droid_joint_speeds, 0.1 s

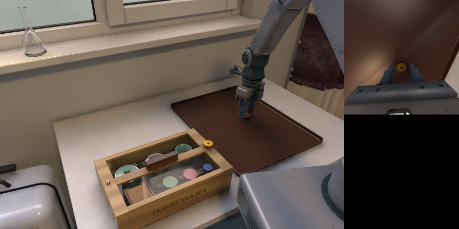R joints -2 50 2 99 -2 30 -29, 589 32 29, 0 0 -100, 57 -82 0, 43. Torso joints 531. Base. Camera -236 413 594, 83 -10 -55, -12 -99 -1

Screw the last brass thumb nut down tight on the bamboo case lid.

[0.00, 0.02, 0.00, 0.01, 0.00, -0.03, 0.00, 0.61, 0.000, 0.000, 0.000, 0.00]
